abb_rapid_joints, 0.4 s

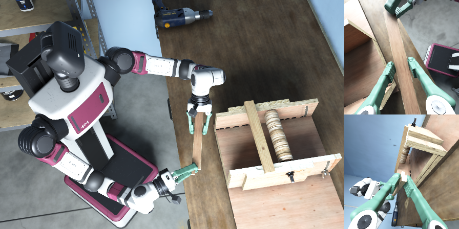R joints 26 -7 79 -104 57 17, 523 71 154, 41 91 0, 0 0 -100, 8. L joints 37 47 103 -104 105 156, 450 205 169, 26 -44 -86, -85 -52 1, 31. Torso joints 660. Camera 814 -344 1407, -34 38 -86, 80 60 -5
T_ROB_R: MoveAbsJ [26.3,-6.7,78.9,-103.9,57.5,17.0], vmax, fine, tool0;
T_ROB_R: g_MoveTo 7.7;
T_ROB_L: MoveAbsJ [37.1,46.6,102.7,-104.0,105.4,155.9], vmax, fine, tool0;
T_ROB_L: g_MoveTo 30.7;
Set_torso [659.7];

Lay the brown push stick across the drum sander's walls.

T_ROB_R: MoveAbsJ [40.7,-6.0,63.1,-101.1,49.0,15.4], vmax, fine, tool0;
T_ROB_R: g_MoveTo 0.0;
T_ROB_L: MoveAbsJ [50.1,45.4,78.7,-108.7,108.3,139.2], vmax, fine, tool0;
T_ROB_L: g_MoveTo 21.4;
